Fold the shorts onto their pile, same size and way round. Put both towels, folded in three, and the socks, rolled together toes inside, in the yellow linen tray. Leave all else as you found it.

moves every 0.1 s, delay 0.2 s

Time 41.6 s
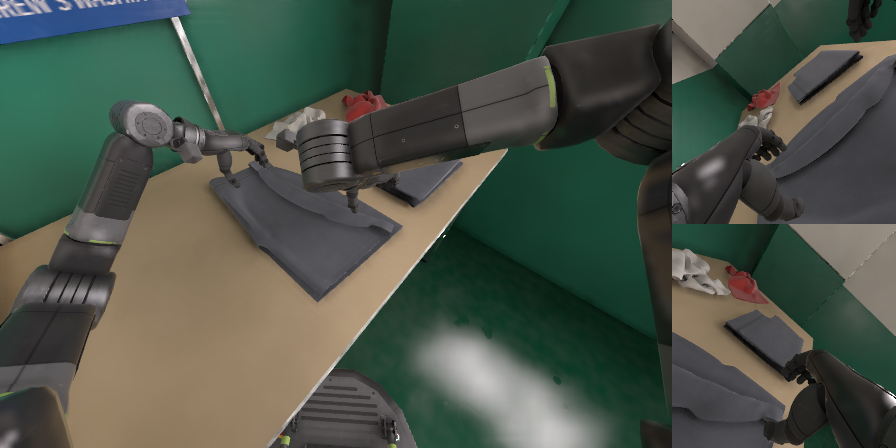C552 R515586337513598516560480577069t515505624i521589626m504589625r487590621l472591608e567518296 L446592364513598514433519428070t515496624i521411625m504411625r487410622l473409609e395589281 E503542

R484519499509502494500e470528509 L511513506508500493500
R489520501508502494500e477532509 L511514507508500493500
R494521503506502496500e485532508 L511514509506500495500
R499524505503501498500e495534508 L511516510
R501496499500500500500e501496499 L501499499500500500500
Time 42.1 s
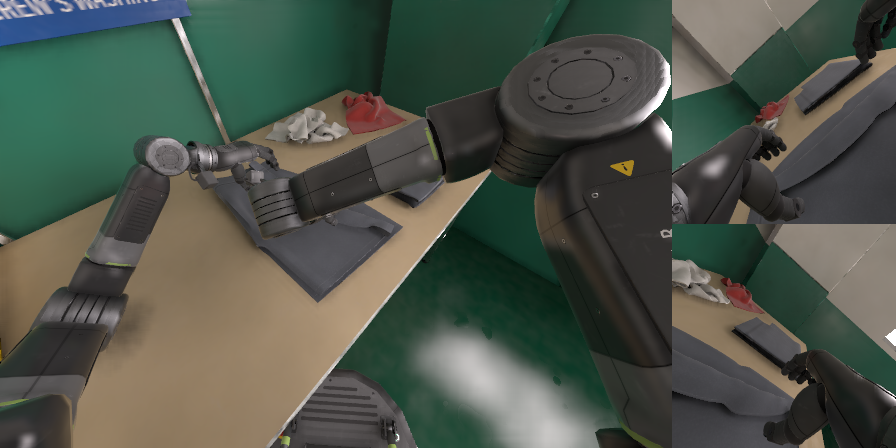C552 R505596338525593529560462570070t515505624i521589626m504589625r487590621l472592608e549529300 L452599368525593527437537432070t515496624i521411625m504411625r487410622l473409608e397598276 E503542

hold
hold
R501502498499500500500
hold
R501499499
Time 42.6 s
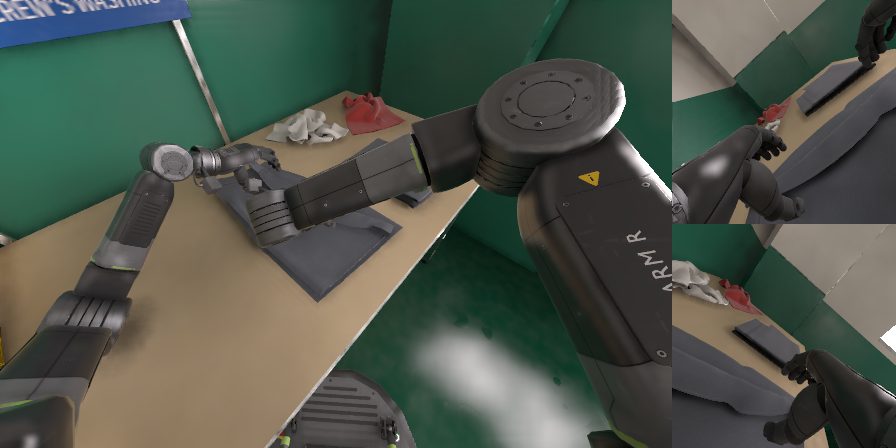C551 R504598338526592530560460569070t515505624i521589626m504589625r487590621l472592608e548531301 L452600369526592529437539433070t515496624i521411625m504411625r487410622l473409608e397599276 E503542

Le491491500
Le481480499
Le477473499
Le479472499
Le482472499
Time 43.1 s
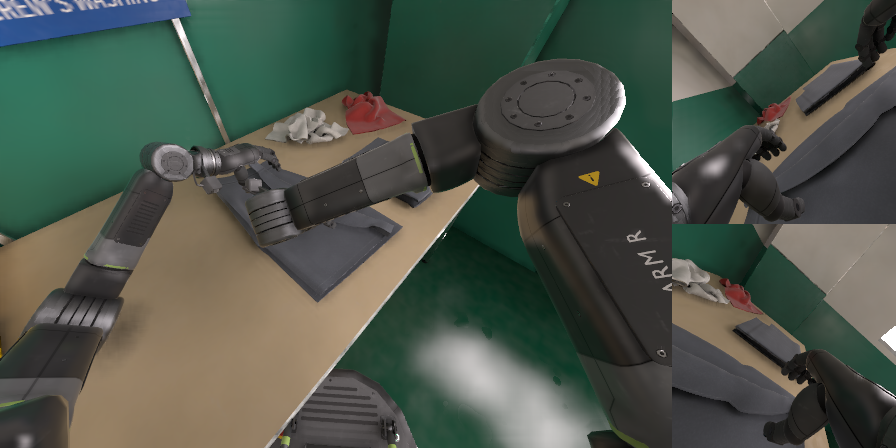C552 R504598338526592530560460570070t515505624i521589626m504589625r487590621l472592608e548531301 L453600368526592529437539433070t515496624i521411625m504411625r487410622l473409608e393595275 E503542

Le484472499
Le487473500
Le489475501
Le490475501
Le492476501
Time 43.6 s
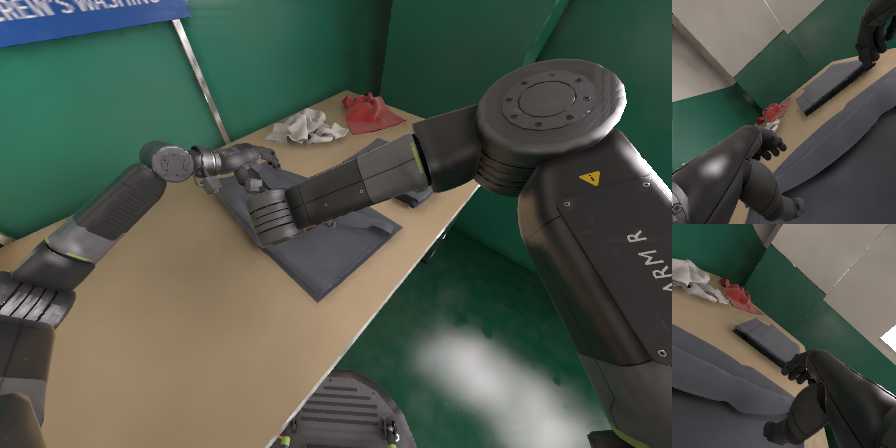C551 R504598338526592530560460569070t515505624i521589626m504589625r487590621l472592608e548531301 L453600368526592529437539433070t515496624i521411625m504411625r487410622l473409608e384581275 E503542

Le494476502
Le495477502
Le496478502
Le497478502
Le498484501
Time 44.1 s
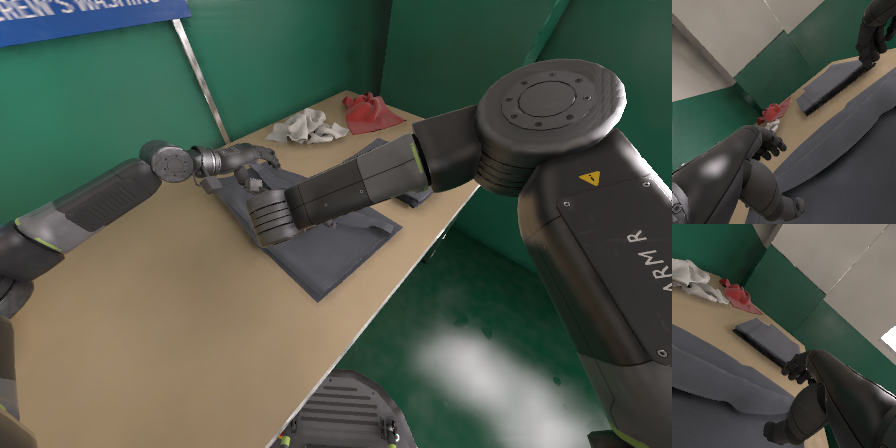C552 R504598338526592530560460570070t515505624i521589626m504589625r487590621l472592608e548531301 L453600368526592529437539433070t515496624i521411625m504411625r487410622l473409608e380569275 E503542

hold
hold
R501500499 L501499499
R500506500e501511503 L502504500
R500512502e502521505 L504508502
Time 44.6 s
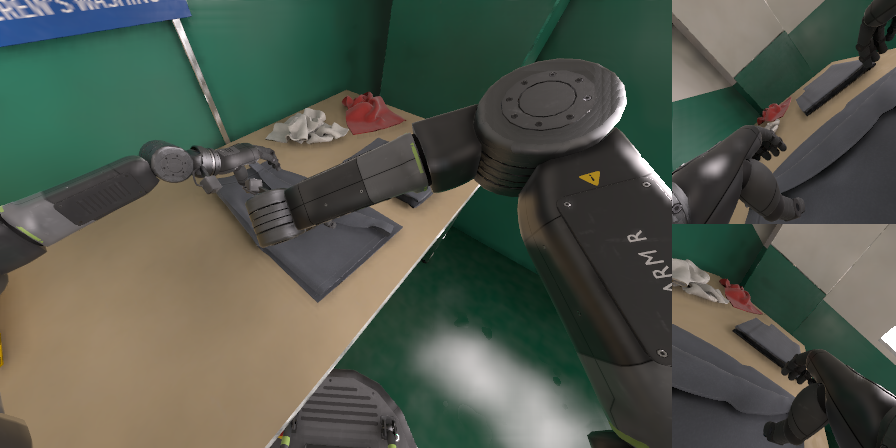C552 R504598338526592530560460570070t515505624i521589626m504589625r487590621l472592608e548531301 L453600368526592529437539433070t515496624i521411625m504411625r487410622l473409608e379562276 E503542

R501515503e501523505 L505511503501500500500
R502513503501500500500e502520504 L506509504
R502512503e501517503 L506508503
R503508504e502514502 L507505504500500499500
R504504504e504510501 L507502505
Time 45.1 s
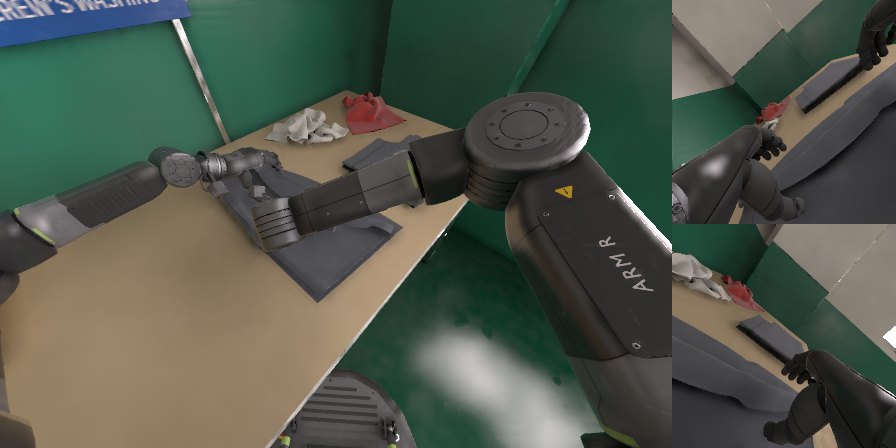C552 R504603339526592530560460569070t515505624i521589626m504589625r487590621l472592608e549539303 L454604370527592529437540433070t515496624i521411625m504411625r487410622l473409608e381564277 E503542

R506503504e506511502 L508501506
R507501506e507509502 L508500507501500500500
R508500507e508507501 L509500507
R509498508e507500500 L509498508
R511499509e506496500 L510498508
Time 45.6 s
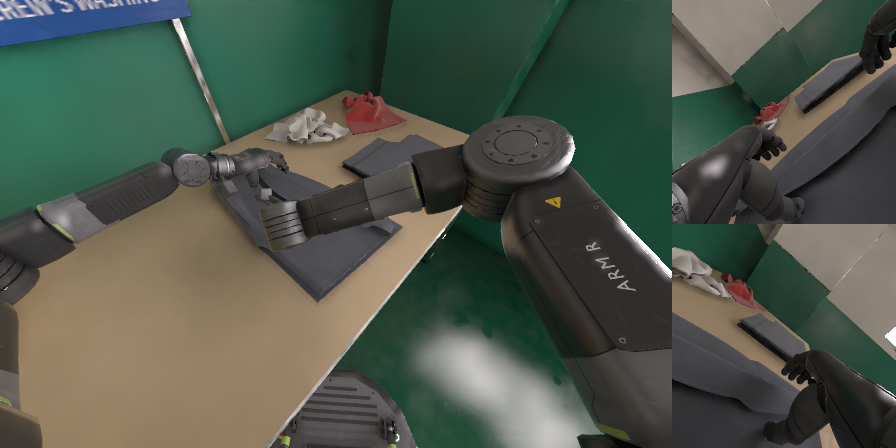C552 R506606342526592530560460569070t515504624i521589626m504589625r487590621l472592608e552545304 L457606373528592529438540433070t515496624i521411625m504411625r487410622l473409608e383566280 E503542

R511500509e505496500 L510499508
R509499509 L509498509
R509498508 L510498508
R510499508 L510499508
R510499508 L510498508
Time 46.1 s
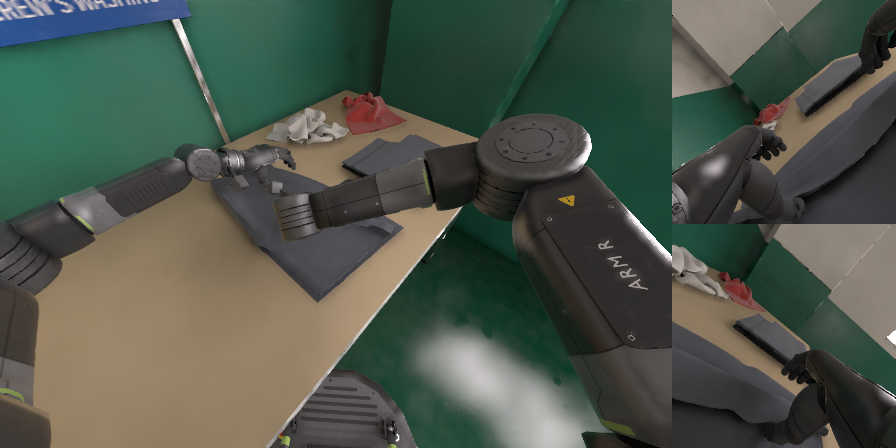C552 R510606347526592530560460569070t515504624i521589626m504589625r487590621l472592608e555544304 L461606378528591530438541433070t515496624i521411625m504411625r487410622l473409608e388566285 E503542

R509499508 L509498508
R509498508 L509498508
R509498508 L509498508
R509498508t501500501 L510498508
R509498508 L509498507
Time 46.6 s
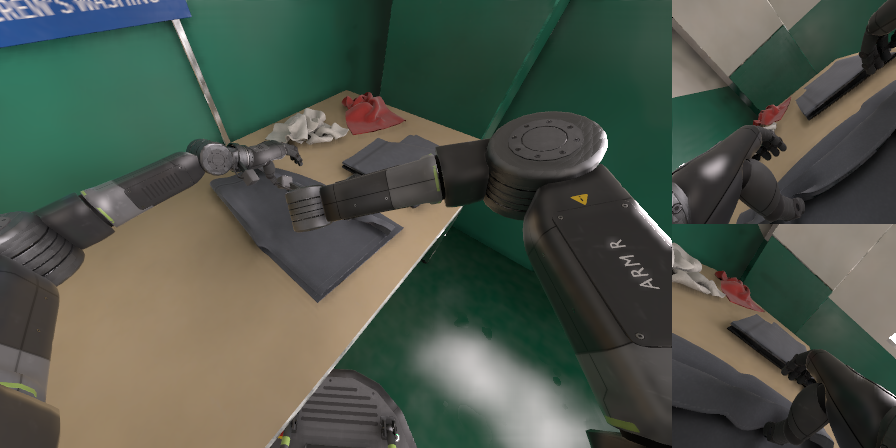C552 R515606351526592530560460569070t515504624i521589626m504589625r487590621l472592608e559543304 L466606383528591530438541433070t515496624i521411625m504411625r487410622l473409608e392567289 E503542

L506498504e506498506
R503499501
hold
Rt500500499
Rt499500499 L501499499
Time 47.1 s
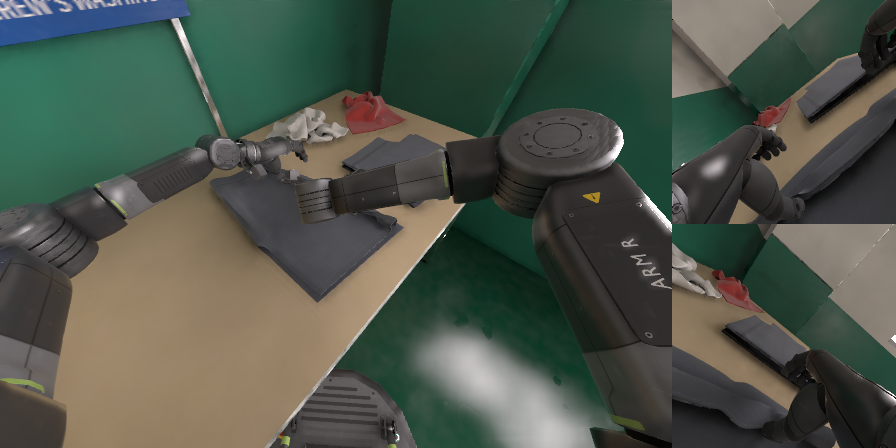C552 R518606354526592530560460569070t516504625i521589626m504589625r487590621l472592608e561543303 L469606386528591530438541433070t515496624i521411625m504411625r487410622l473409608e396566292 E503542

hold
R501499499
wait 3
R504498502502500499500 L504498502
R506497504503500497500 L507498506
R508496506504501496500 L510498508
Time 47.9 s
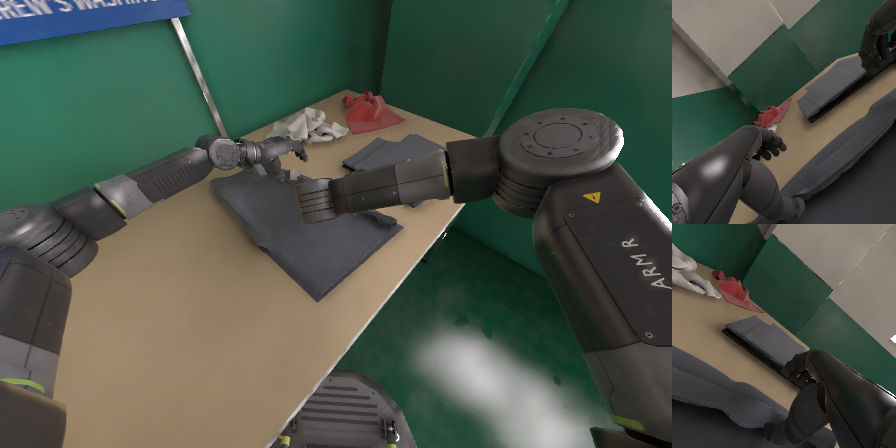C552 R518606354526592530560460569070t515504624i521589626m504589625r487590621l472592608e561543303 L469606386528591530438541433070t515496624i521411625m504411625r487410622l473409608e396566292 E503542

R507497506504500497500 L509498508
R507497506504500497500 L509498507
R508498505504500497500 L508498507
R508498506503500497500 L509499507
R508498506502500498500 L509499508
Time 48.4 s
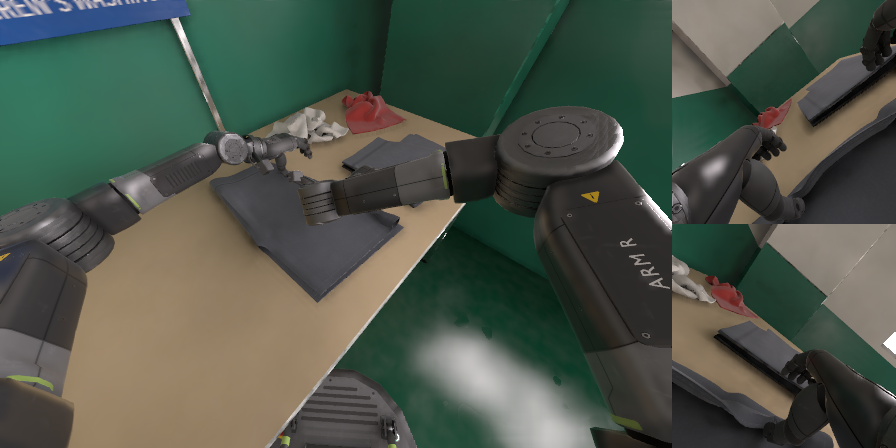C552 R521605358531588536558453567070t515504624i521589626m504589625r487590621l472592608e561542303 L472606390528591530438541433070t515496624i521411625m504411625r487410622l473409608e400567295 E503542

R508498506502500499500t500501501 L510499507
R507499506502500499500 L509498507
R507499506 L509498507
R506499506501500499500 L508498507
R505499503 L506499504
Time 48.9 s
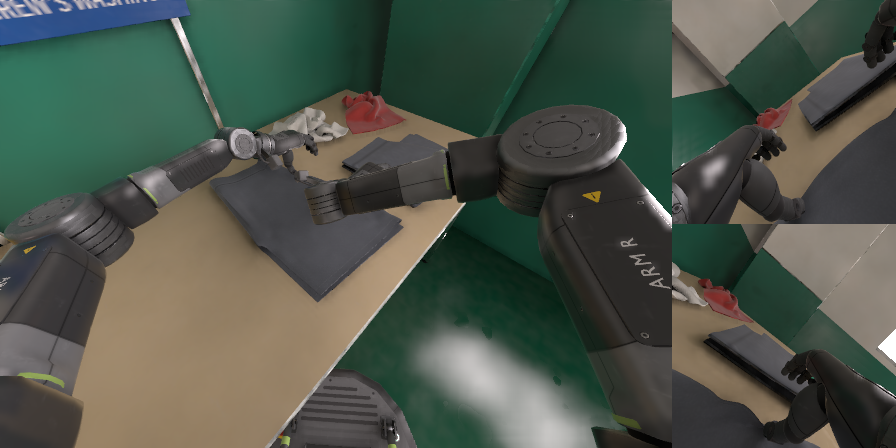C552 R524604361534585539556448564070t515504625i521589626m504589625r487590621l472592608e561542303 L476606394528591530438541433070t515496624i521411625m504411625r487410622l473409608e406568298 E503542

hold
hold
hold
Rt500500499
hold
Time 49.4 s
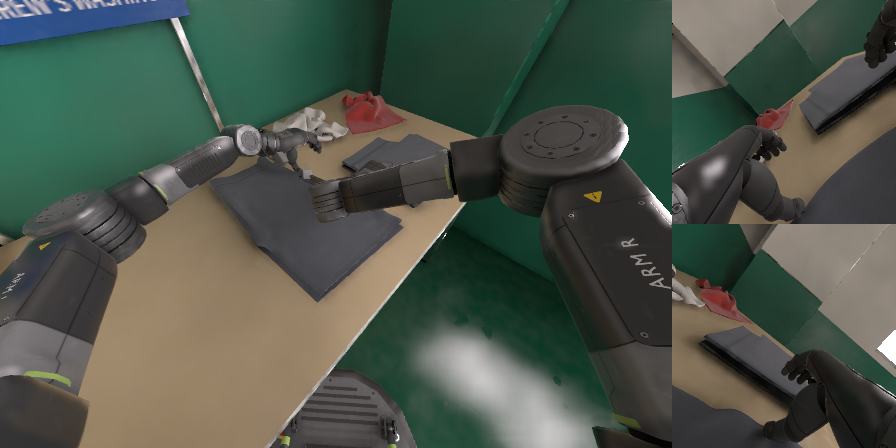C552 R526604363535585540556447564070t515505625i521589626m504589625r487590621l472592608e562542303 L479606396528591530438541433070t515496624i521411625m504411625r487410622l473409608e409568300 E503542

R501494499 L501494499
R501483499 L500483499
R501474499500499500500 L500473499500499500500
R501472499498497501500 L501471498498498501500e500480503
R503477498495493502500 L501476496496496502500
R506485497492489503500 L500483494495493503500
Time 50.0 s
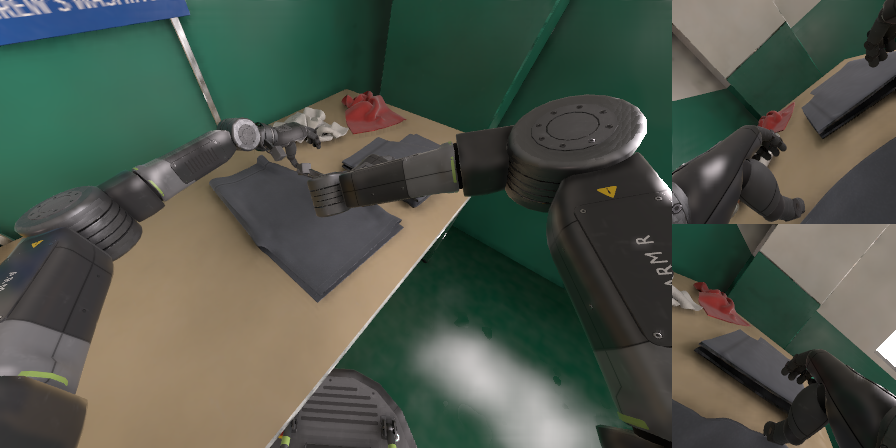C552 R526599363535585540555447564069t515505624i521589626m504589625r487590621l472592608e563538302 L478600396528591530438541433070t515496624i521411625m504411625r487410622l473409608e408565300 E503542

R508491496491487503500 L498489490494492504500
R511493493491486504500 L496491485493491504500
R513494491490486504500 L493492480493491504500
R516494488490485504500 L492492475493491504500
R518495486490485503500 L490494471493491504500
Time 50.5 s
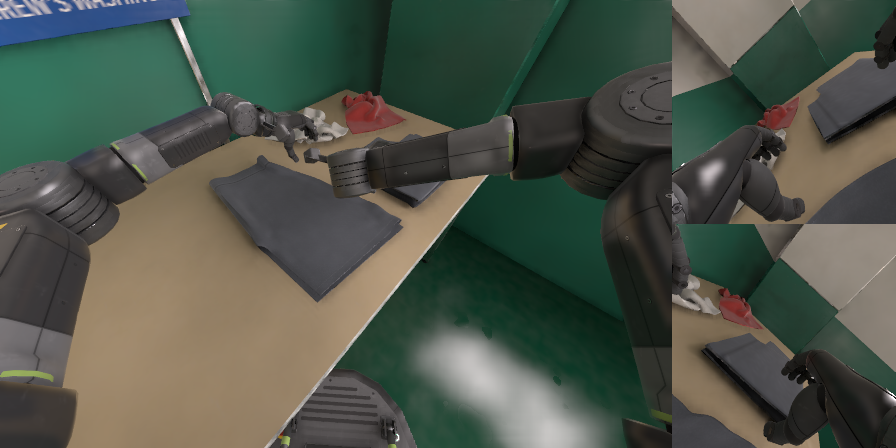C552 R528592361524591534544458580070t515505624i521589626m504589625r487590621l472592608e575531299 L477593392520595524444531423070t515496624i521411625m504411625r487410622l473409608e406555300 E503542

R521495484490486503500 L489495467493491504500e484486489
R523496483490486504500 L487495463493491504500e482486487
R526496481490485504500 L485495459493491504500e480488485
R528498478489485504500 L483497455492491504500e479491483
R530497477490486504500 L481497451492491504500e477492480
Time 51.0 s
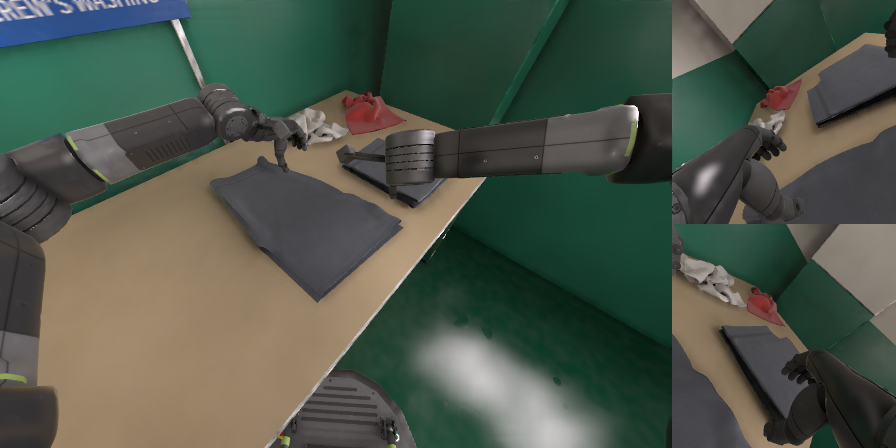C552 R537590354511597522523476594070t515505624i521589626m504589625r487590621l472592608e596527289 L471591378510598515456518412070t515496624i521411625m504411625r487410622l473409608e398548295 E503542

R530497477490487503500 L481497449493492504500e478493479
R530499477491487503500 L482499450493493503500e479496479
R526498480492489503500 L484498457494494503500e482496481
R520500484494492502500 L487500467495495502500e488497486
R513499490496495501500 L491499478497497502500
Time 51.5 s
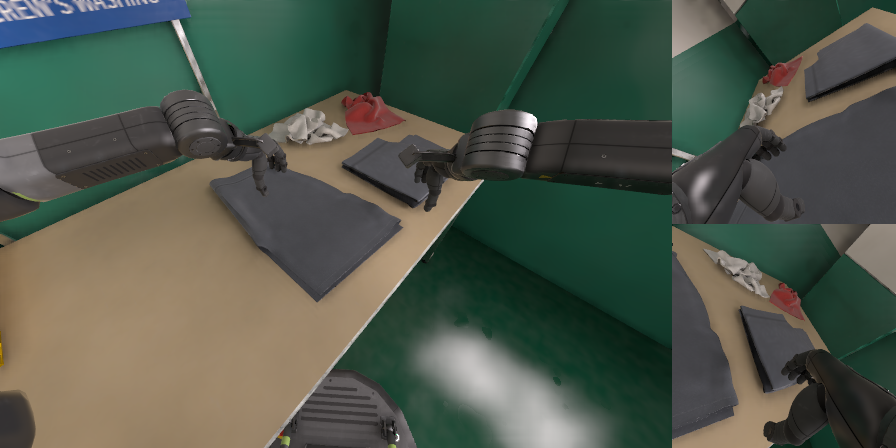C551 R551590343502600506500494600070t515505624i521589626m504589625r487590621l472592608e617529273 L461590353503600505470505405070t515496624i521411625m504411625r487410622l473409608e386544285 E503542

L495499488498499501500
R502499498
hold
hold
L501499499
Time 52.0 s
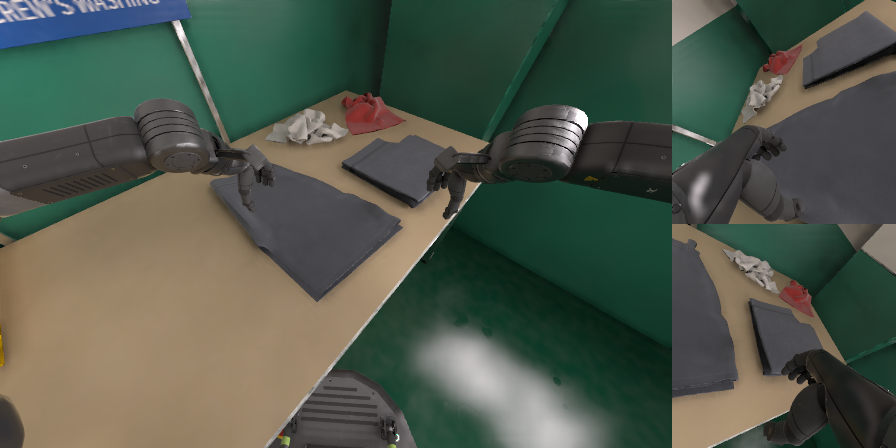C551 R557590338499600500492500600070t515505624i521589626m504589625r487590621l472592608e622531266 L457590343500600500474500403070t515496624i521411625m504411625r487410622l473409608e382543280 E503542

hold
hold
R499499499
hold
hold
hold
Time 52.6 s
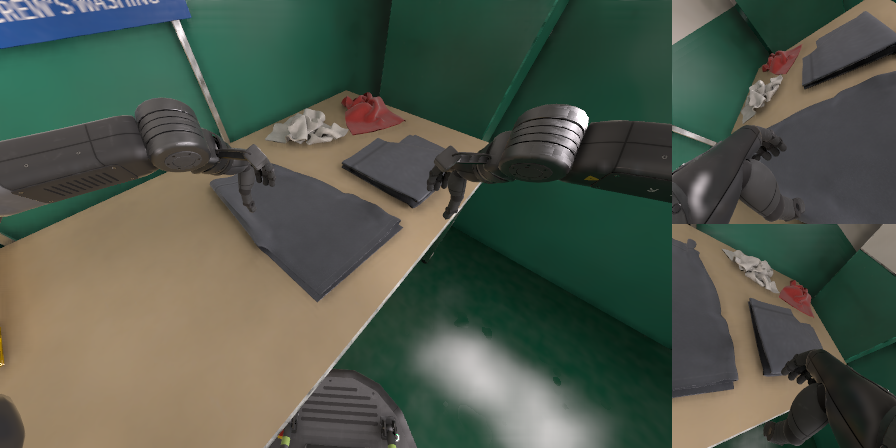C551 R557590338499600500492500600070t515505624i521589626m504589625r487590621l472592608e622531266 L457590343500600500474500403070t515496624i521411625m504411625r487410622l473409608e382543280 E503542

R500497498e502505500 L500497499
R500490498501500500500e503508500 L500490499e501508501
R500481498e503506499 L500480498501500500500e502510500
R500473499e501502499 L500473498e504507499
R500469499e499497499 L500470498e506500499
R501472499e498494499 L500473499e507498499
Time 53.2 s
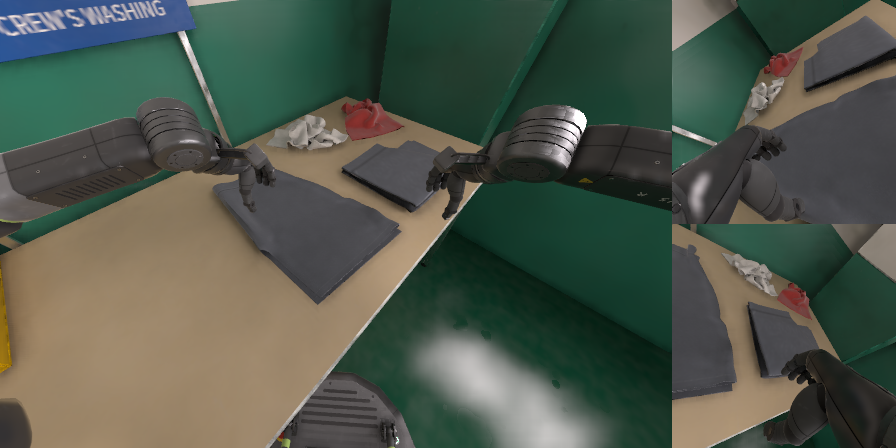C550 R557589340499600501492499600070t515505624i521589626m504589625r487590621l472592608e623538268 L457589346500600501474501403070t515496624i521411625m504411625r487410622l473409608e382550282 E503542

R500477499e497492499 L499476500e507495499
R500479500e497492499 L500479500e507495499
R500481500e497494500 L500482500e508498499
R500486500e497497499 L500487500499500500500e508502498
R500495500e497503500 Le507507499
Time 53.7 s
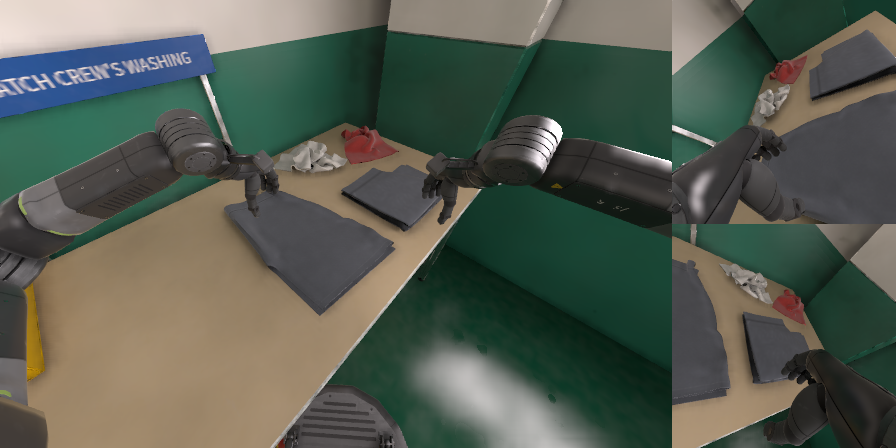C547 R558590348499600501492499600070t515505624i521589626m504589625r487590621l472592608e623549275 L458590353500600501474501403070t515496624i521411625m504411625r487410622l473409608e386562289 E503542

Re498505501 L500500499
R500501499499500500500
hold
hold
hold
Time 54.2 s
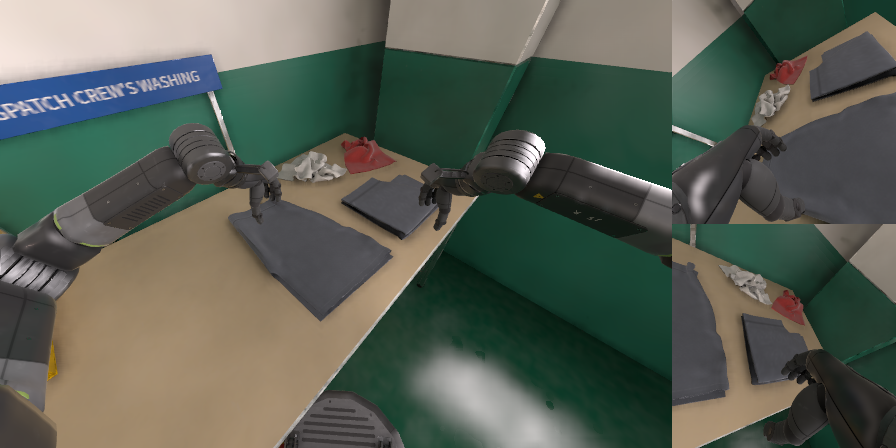C546 R558594350499600500492500600070t515505624i521589626m504589625r487590621l472592608e622555277 L458594356500600500474500403070t515496624i521411625m504411625r487410622l473409608e388570291 E503542

L500498499 B500498503
B501492511
B503485522
B505476533
R503500500 B506469543
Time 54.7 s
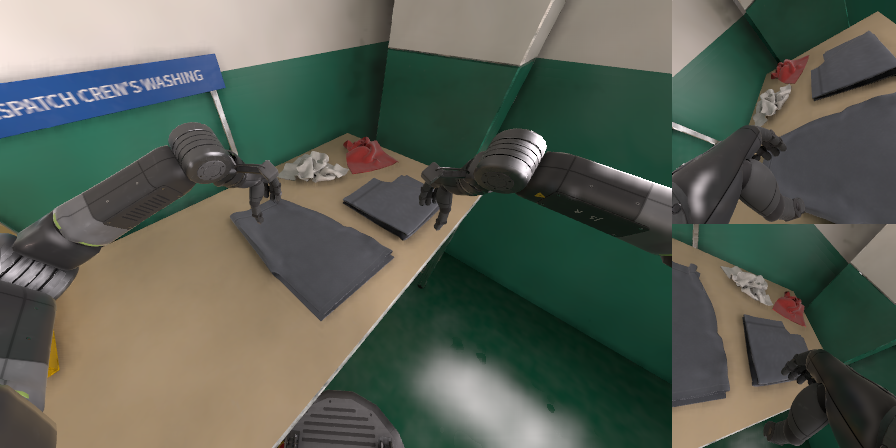C546 R558594350500600500492500600070t515505624i521589626m504589625r487590621l472592608e623555276 L458594356500600500474500403070t515496624i521411625m504411625r487410622l473409608e389569292 E503542

B507462553
B509457562
B511451569
B512447575
B513443580
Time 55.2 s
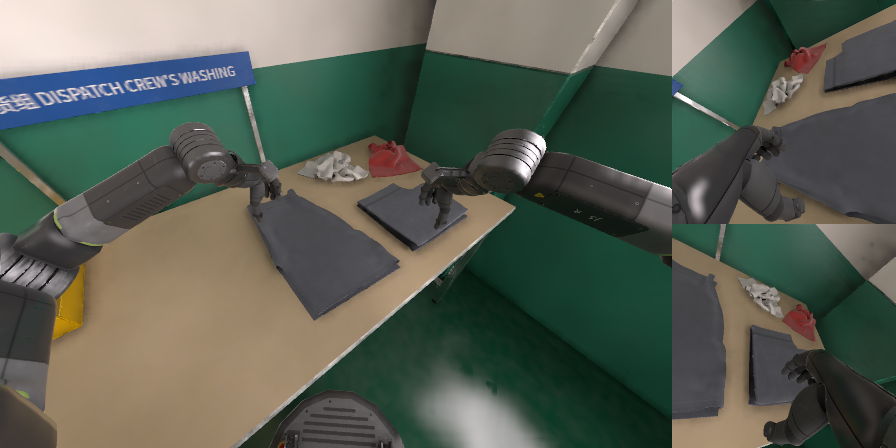C546 R558594351499600500492500600070t515505624i521589626m504589625r487590621l472592608e621555274 L458594356500600500474500403070t515496624i521411625m504411625r487410622l473409608e388569294 E503542

B513442583
B514441584
B514441584
B513443582
B512445579
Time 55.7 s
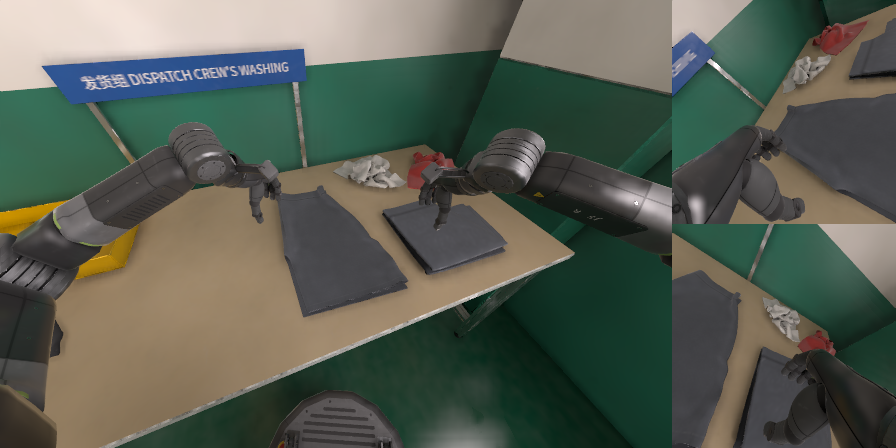C546 R558594351499600500492500600070t515505624i521589626m504589625r487590621l472592608e620555274 L458594356500600500474500403070t515496624i521411625m504411625r487410622l473409608e387569295 E503542

B512448574
B511453566
B509458559
B507463552
B505471541
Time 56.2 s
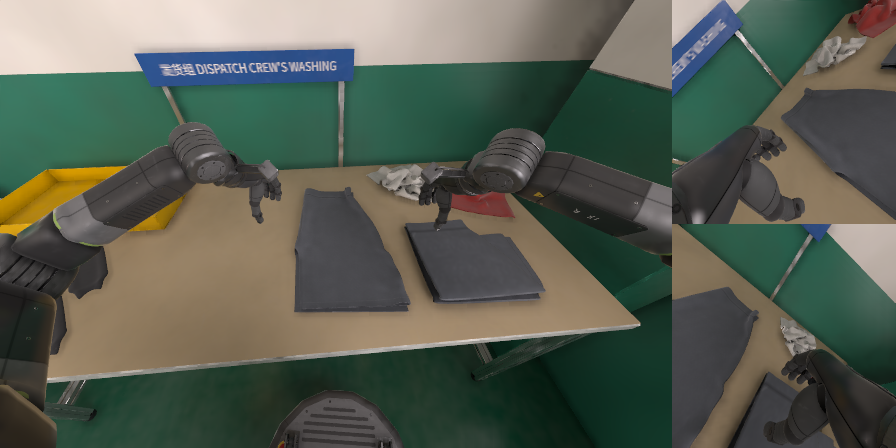C546 R558594351499600500492500600070t515505624i521589626m504589625r487590621l472592608e620555274 L458594356500600500474500403070t515496624i521411625m504411625r487410622l473409608e387569294 E503542

B504478531
B503487519
hold
hold
hold
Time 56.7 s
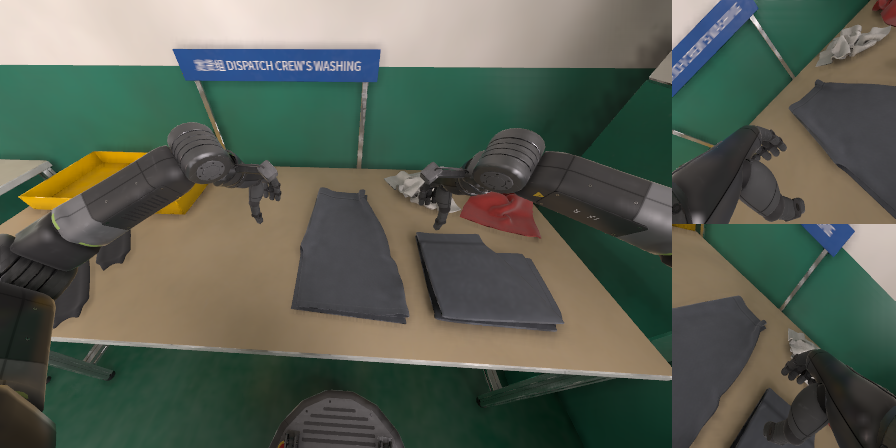C546 R557594351499600500492500600070t515505624i521589626m504589625r487590621l472592608e621554277 L457594356500600500474500403070t515496624i521411625m504411625r487410622l473409608e387569291 E503542

hold
hold
hold
hold
hold
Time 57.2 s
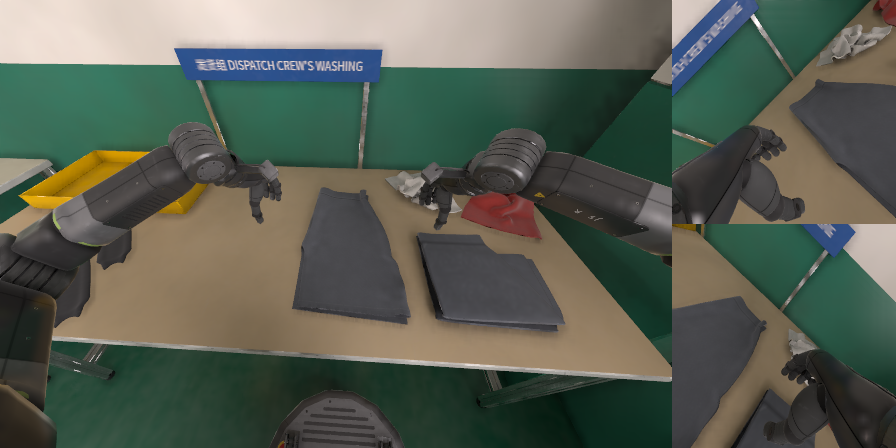C546 R558594351499600500492500600070t515505624i521589626m504589625r487590621l472592608e622555277 L458594356500600500474500403070t515496624i521411625m504411625r487410622l473409608e388569291 E503542

hold
E493504
E475514
E457524
E452526
hold
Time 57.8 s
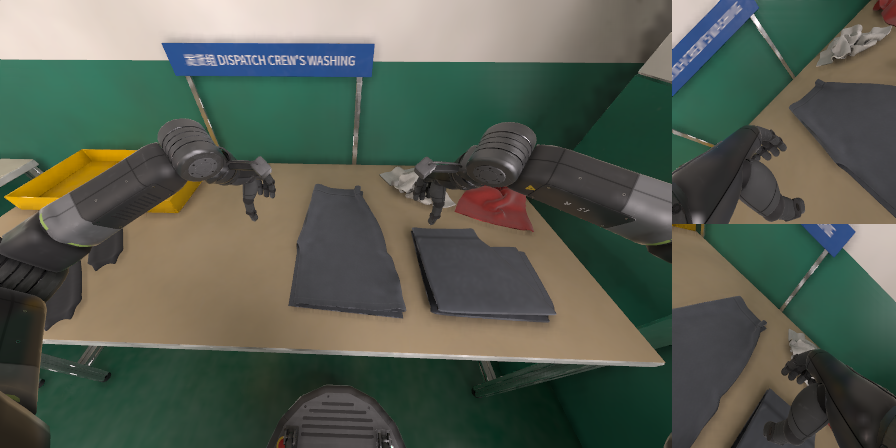C547 R552593353499600500487500599070t515505624i521589626m504589625r487590621l472592608e620554283 L452593354500600500479500402070t515496624i521411625m504411625r487410622l473409608e385569286 E500543

hold
hold
hold
hold
hold
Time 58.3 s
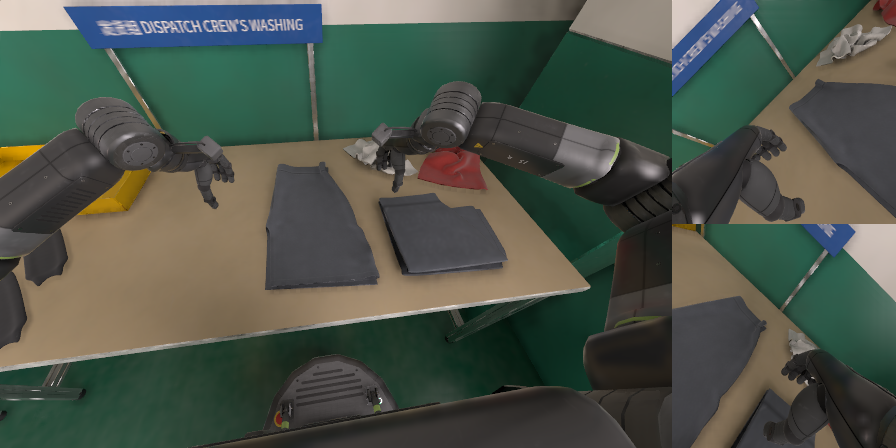C552 R534592360499600500473500596070t515505624i521589626m504589625r487590621l472592608e611553301 L435592347500600500493500400070t515496624i521411625m504411625r487410622l473409608e379567270 E492548

hold
R494504499t500504500i500497500m500496500r500496500l500496501 L506504502t500496500i500504500m500504500r500504500l500504501
R488510499i500496500 L513510506500501500500t500491500m500502500
R480519500t500502500i500501500m499500500 L521519511500502500500t500497500i500502500m500502500r500502500
R476524500500499500500t500508500i500498500m500499500 L524524514500502500500t500493500i500504500m500502500r500501500
R475528499t500501500 L525528513500502500500t500502500i500501500
R476529499l499504499 L524529511501502500500m500501500
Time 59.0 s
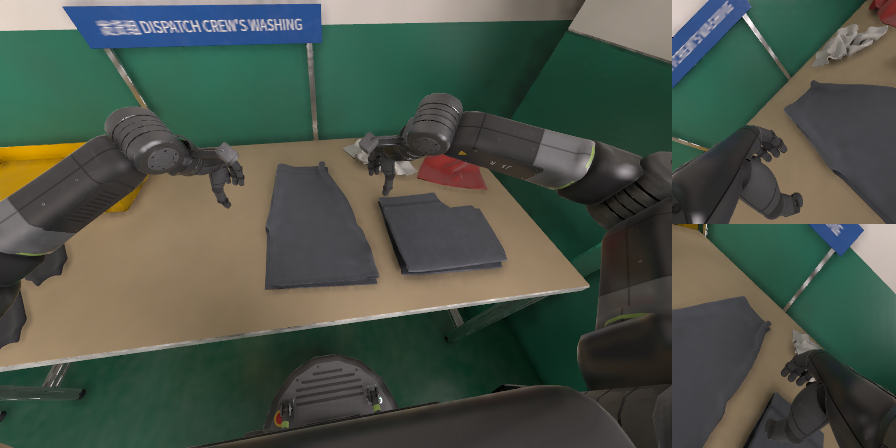C552 R528598361500600499473500596064t515508624i521588626m504587625r488586621l473584611e608554303 L441598350500600500491500400062t515490624i521414625m504413625r487413622l473412609e381570273 E492548

R478531498t500497500 L522530508501503500500
R480532497501499500500 L520531506i500499500
R483533497 L518533503500502500500
R485533497l499503499 L516534502
R488531497 L513532501e508513501
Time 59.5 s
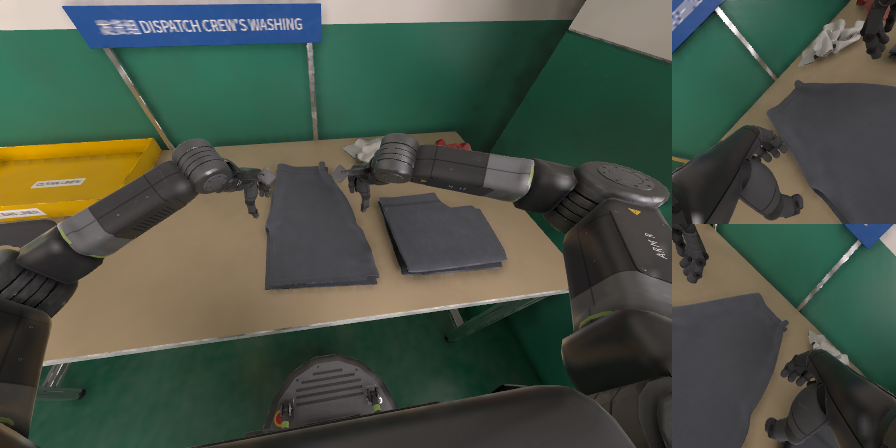C552 R516614360500600500471500596061t515509624i521585626m504585625r488586621l473587610e599562309 L452614355500600499488499401062t515492624i521415625m504415625r487414622l473412609e390578279 E492548

R490529497 L510529500501500500500
R494523498 L506522500
R495515499l500502499 L504515499
R498507499 L502507499
L501502499
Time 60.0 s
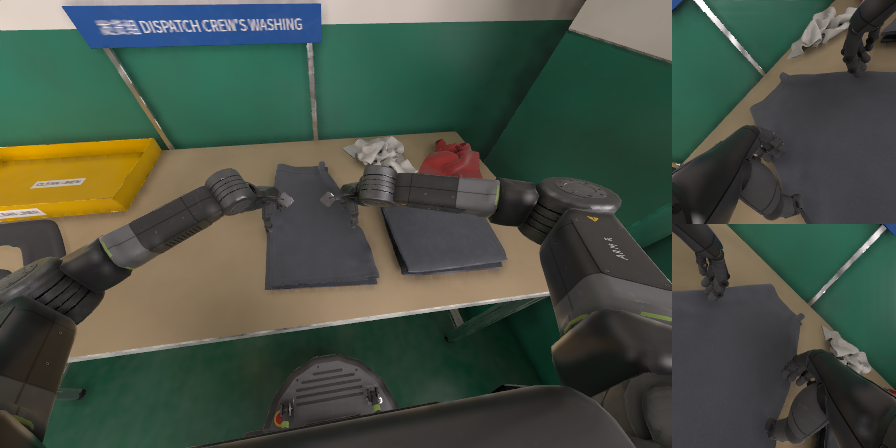C552 R511628359500600500471500596062t515509624i521585626m504585625r488586621l472587610e594570310 L457628356500600500487500401062t515492624i521415625m504415625r487414622l473412609e394585279 E492548

hold
Rl499503499
hold
R500500499 L501500499
R499501499 L502501500
R498503499 L503502500
R498503499 L503503500
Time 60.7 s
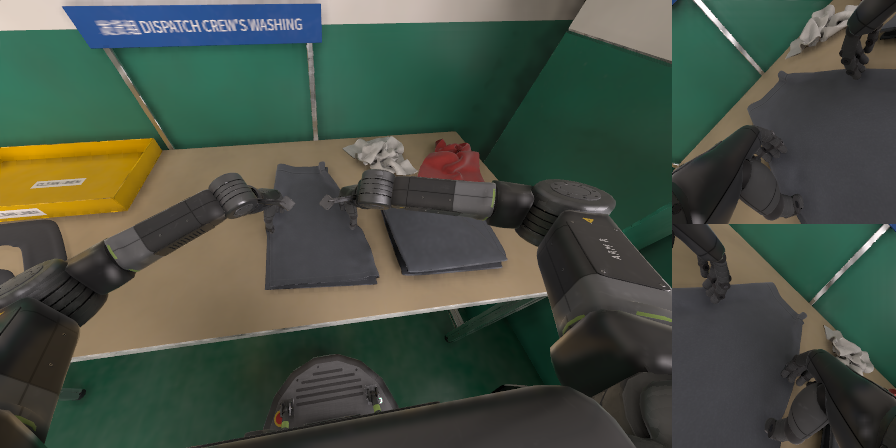C552 R511630359500600500471500596062t515509624i521585626m504585625r488586621l473585610e593571310 L458630356500600500487500401062t515492624i521415625m504415625r487414622l473412609e394586279 E492548

R498504499 L503503499
R499504499 L501504499
R500504499 L500504499
R500504499 L500505499
R500504499 L500504499
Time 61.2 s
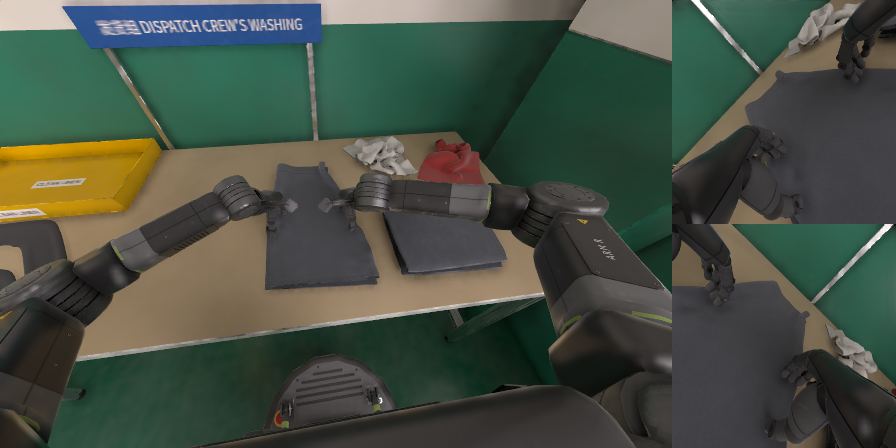C552 R510632359500600500471500596062t515509624i521585626m504585625r488586621l473585610e592572311 L459632356500600500487500401062t515492624i521415625m504415625r487414622l473412609e396587280 E492548

R500504499 L500505499
R500504499 L500505499
R500499499 L500499499
hold
Rm499500500
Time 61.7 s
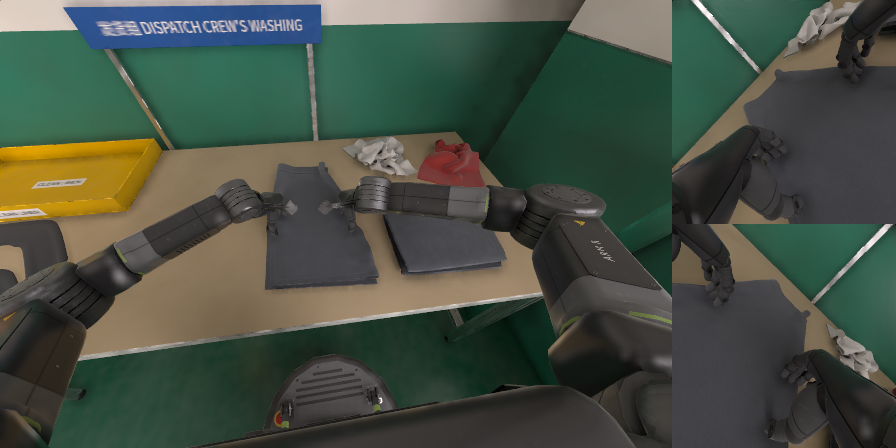C552 R510634360500600501471499596062t515508624i521585626m504585625r488586621l473585610e592573311 L459634357500600501487501401062t515492624i521415625m504415625r487414622l473412609e396588280 E492548

Ri501501500
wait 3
R500501499t501500500i500501499 L500501499
Rt501500501 Lt501499501m500499501
R500502499 L500502499
Rm501500500 Lr501501500
R500503499 L500503499
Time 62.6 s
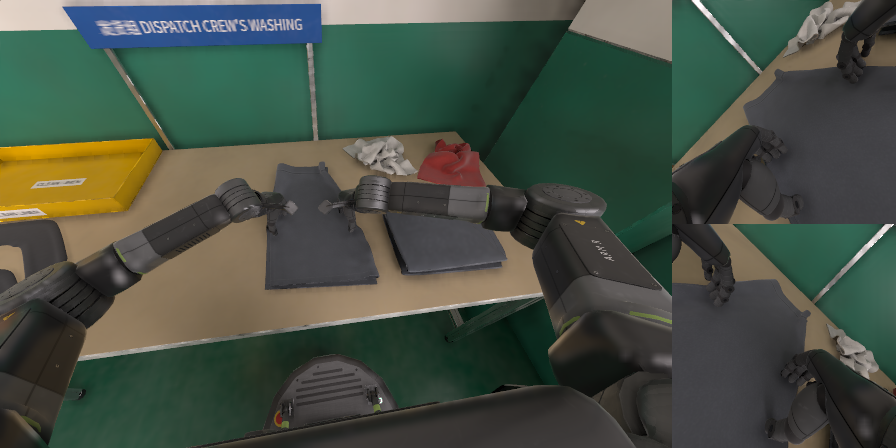C552 R510633360500600500471499596062t515508625i521586625m504585625r488586621l473585610e592573311 L459633356500600501487501401062t515492625i521415625m504415625r487414622l473412609e396588280 E492548

Ri500500501
Rm500500501 Lt500501500i500501500m499500500r500502500l500501500
Rt502500500 Lt500496499i500503500m500502499r499506500l500506500
Rt501499499i500499500r500498500 Lt501492499i500506500m500503499
Rt501504500i500496500m500499500r500494500l500498499 Lt501489499i500507500m500504500l500504500
Rt501511500i500493500m500497500r500494500l500496499 Lt501492500m500504500r500504500l500503500
Rt501513499i500492499m500496499r500494500l499496499 Lt500493500i500506500m500505501r500505500l500505500
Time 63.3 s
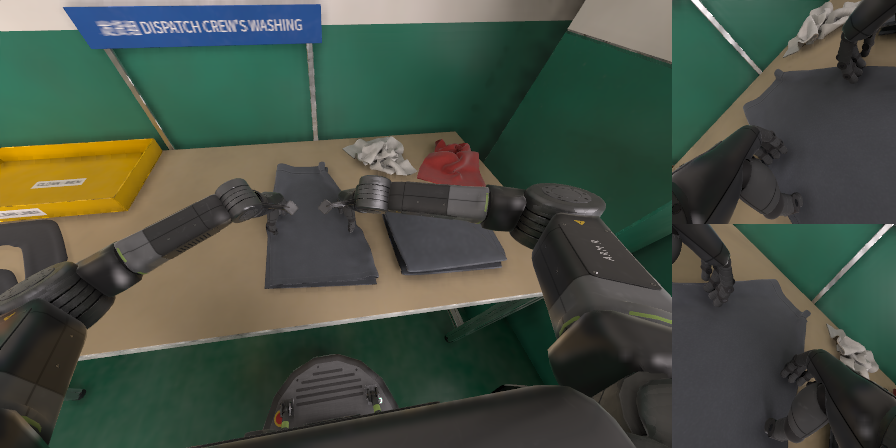C552 R510633360500600500471499596062t515508624i521585625m504585625r488585621l473585610e592573311 L459633357500600501487501401056t515488624i521417625m504417625r487419622l473418609e396588280 E492548

Rt501523497i500488499m500492499l499497498 Lt501484498i500511499m500508500r500506500l500505500
Rt502532492i500482497m500488498r500495500l499497499 L499503499t502473493i500518497m500511498r500505500l500505500
Rt502529492i499482497m500488499r500494500l500495500 Lt502470491i500519496m500512498r500506500l500505500
Rt502521493i499483497m500488499r500491500l500492500 L499503498t502477492i500517496m500511498r500507500l500507500
R501502499t501512496i499487497m500490499r500490500l500490500 Li499512497m500509499r500508500l500508500
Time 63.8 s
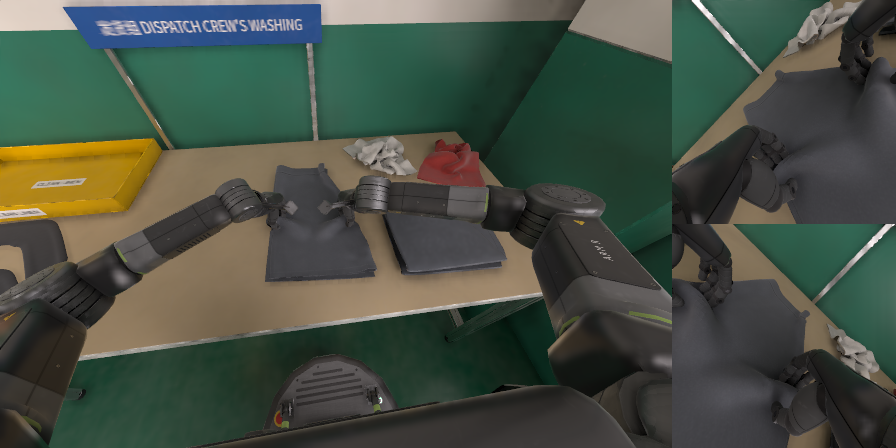C552 R510634360500600500471500596022t516535621i521570624m504574624r488577621l472578609e592573311 L459634357500600501487501401022t516466621i521431624m504427624r488426622l473425609e396588280 E492548

Rt501510497i500487497m500491499r500491500l500491500 L499503498t501490497i499512497m500508499r500507500l500507500
R502503499499501499500t501511496i500487497m500492499r500493500l500493500 Li499513497m500507499r500506500l500506500
Rt501512495i500486496m500493499r500495500l500495500 Lt501489496i500514497r500505500l500505500
Rt501513495i499485496m500492499r500495500l500495500 L499503498t501487495i500515496m501506499r500506500l500505500
Rt501514494m500492498r500496500 L499504498m501506499
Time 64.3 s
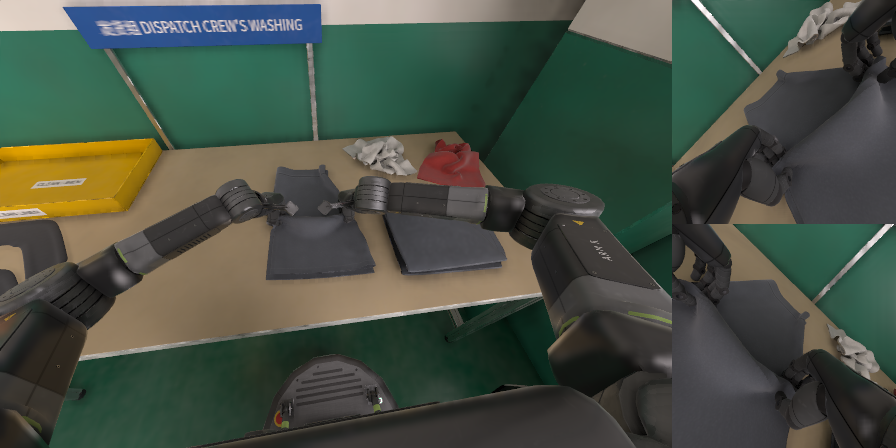C552 R510634360500600500472500596005t518544619i521562624m504564624r488564622l472565609e592573311 L459634357500600501487501401003t517456619i521437624m504438623r487436622l473435609e396588280 E492548

R502504498t501515494i499485496r500496500l501497500 Lt501485494i499516495m500506499r500505500l500503500
Rt501516493i500484495m501491498r500496500l501497500 Lm500507498l500502500
Rt501517492i500483494m501491497 Lt501484493i499517495r500504499l500502500
Rr500497500l500498500 L499504498t501483492m500507497r500504499l500502500
R502504498t500518492i499483494m500491497l500498500 Li499518494m500508498l500502500
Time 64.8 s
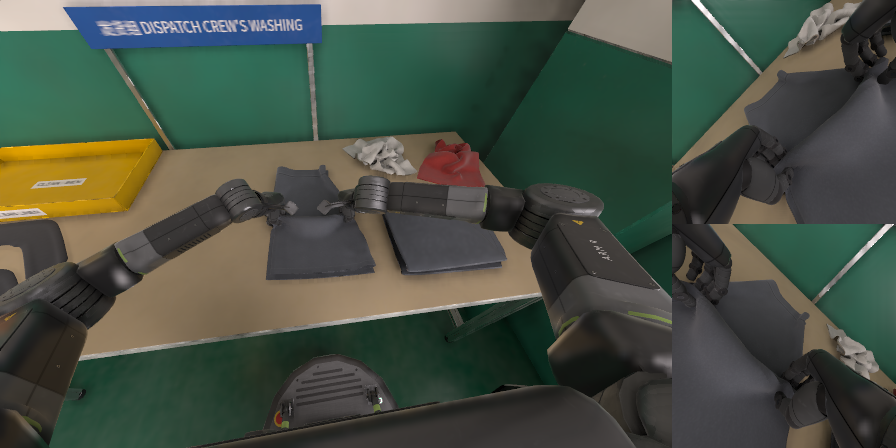C552 R510634360500600501472499596003t518543620i521561625m504562625r487558622l473560609e591573311 L459634357500600501487501401002t518456620i521438625m504440624r487441623l472440609e396588280 E492548

Lt501482492r500503500l500502500
Ri499482494m500490497r500498499 L499504497i499519493l500502500
Rt501519491r500497499l500499500 Lt501481491m501508497r500502500l500502500
Ri500481493m500490496l500499500 Lt501480491
R502504498t501520491m500490496 Li499520493r500502500
Rl500499500
Rm501490496r500498500 L499504498t501480490m500509496r500502500l500501500
Rt500521490i498481493l500499500 L498504498t501479490i500521492r500502499l500502500
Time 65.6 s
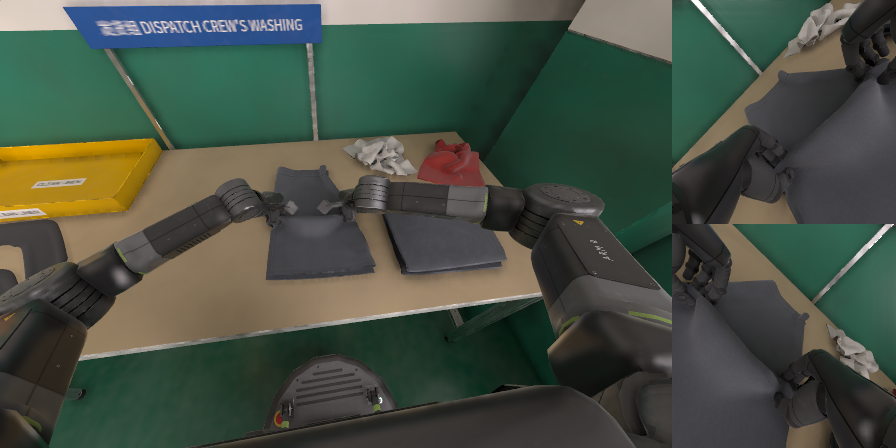C552 R510633360500600501472499596003t519543621i522561626m504561625r487556622l473557609e591573311 L459633357500600501487501401001t518456621i520439626m504442625r487446622l472444609e396588280 E492548

R501503498 Lm501509496
Rm500489496
R502504499i499480492r501498499l500499500 L499503498
R502504499 Lm500509496
Lr500501500
Rr500498500
hold
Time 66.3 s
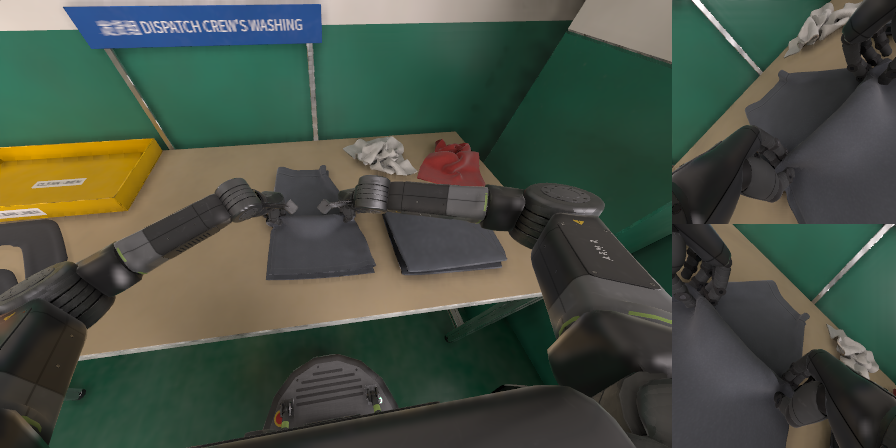C552 R510633360500600500472500596003t518543621i520561626m503560626r488554622l472555609e592573311 L459633357500600501487501401001t519457621i522439626m504442625r487447622l472446609e396588280 E492548

Lm501509496
hold
Lt500478489
R502501499 L499501498
R502494499t501522489 L499495498
R502485499 L499485498
R502473500i501479492 L500473499i497521492
R501466500m501490495 L500465499m500509496
R501463501l500499500 L500464499499500500500i498521492r501501500l500501500
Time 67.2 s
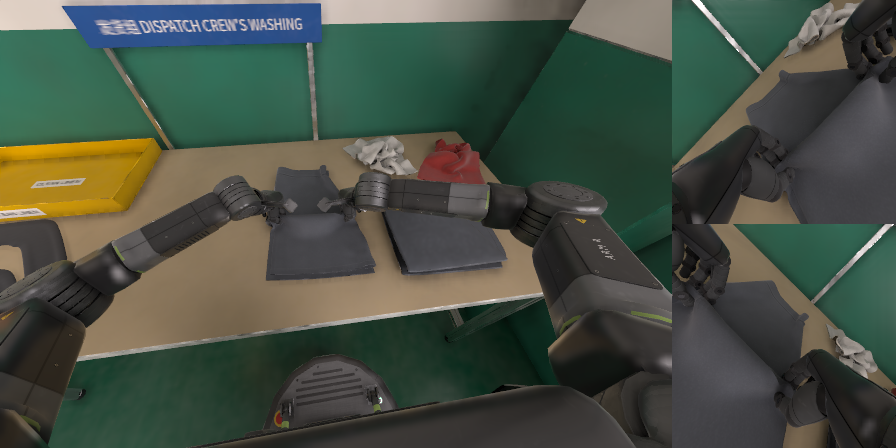C552 R510631359500600500472500596002t518543621i519561626m503559626r488553622l472555609e592572311 L459631356500600500487500401001t519457621i523439626m504443625r487448622l472446609e396587280 E492548

R500464502t500523489m501489495 L499465500500499500500i500522492m500509496
R500464502502500500500 L499465501501499500500r500502500
R500465502504499500500 L500465500503499501500e498484505
R500465501505499500500r500499499 L500464500505499501500t501476488i498522491m501510496l501501500e497484504
R500465501506499500500 L500464500507499501500e497485503
